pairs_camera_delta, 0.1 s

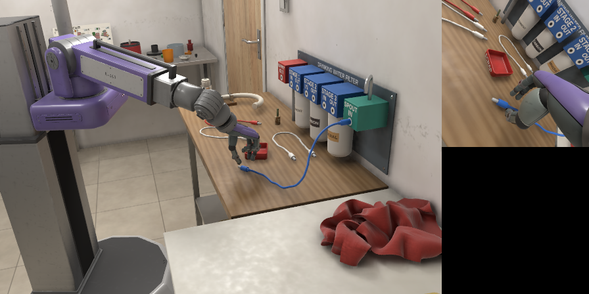R 75 34 1281, 11 93 35, 85 -27 46, 29, tips 15 25 122, 24 70 123, 6 70 123, -9 31 78, -18 32 70. Base. Camera 1415, -6 -91 -41

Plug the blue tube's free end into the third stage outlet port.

position x=+4 y=+20 z=+9 rotation rx=+1.3 ry=-1.0 rz=+0.5 grip=-1 thumb thumb_x=+0 thumb_y=+0 thumb_z=+0 index index_x=+0 index_y=+1 index_z=+0 middle middle_x=+0 middle_y=+0 middle_z=+0 ring ring_x=+0 ring_y=+0 ring_z=-1 little little_x=+0 little_y=+0 little_z=+1 | base forward=+0 left=+0 turn_left=+0.0
